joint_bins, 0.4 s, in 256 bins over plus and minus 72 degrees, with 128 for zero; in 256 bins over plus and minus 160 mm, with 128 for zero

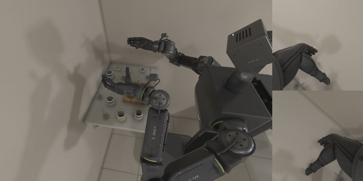R joints 35 54 -8 143 18 -73 141, 502 -243 434, 80 59 9, 60 -80 -3, 81, tips 13 -10 103, 18 89 104, 3 90 105, -11 90 102, -24 88 86. L joints 69 35 -45 132 18 -77 149, 520 41 465, 56 -83 7, -83 -55 7, 81, tips 13 10 103, 18 -89 104, 3 -89 105, -11 -90 102, -24 -88 86. Torso joints 748. Camera 386 398 804, 9 -64 -77, -99 -15 1

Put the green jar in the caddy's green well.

127 129 129 128 129 128 128 255 128 128 128 128 128 128 128 128 128 128 128 128 128 128 128 128 127 128 128 128 127 128 255 128 128 128 128 128 128 128 128 128 128 128 128 128 128 128 128
